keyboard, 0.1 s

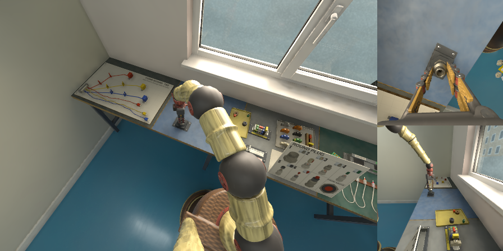R -51 960 562, 1 100 0, 8 0 -100, 39. Camera 1050, 0 89 46, 100 0 0

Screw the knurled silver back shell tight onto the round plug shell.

> e12 x9
